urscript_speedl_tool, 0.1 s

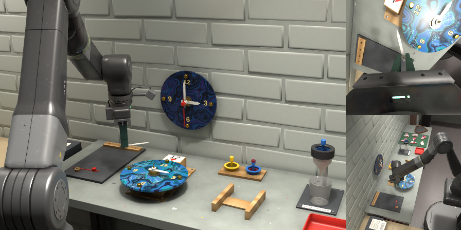R -161 539 1313, 0 100 3, 10 3 -99, 12. Base. Camera 649, -1 33 94, 100 4 0

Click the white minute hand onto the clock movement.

speedl(in_tool([0.070, 0.167, 0.000, -0.01, -0.07, -1.57]), a=5)
rq_move(255)
set_base([0.000, 0.000, 0.00])
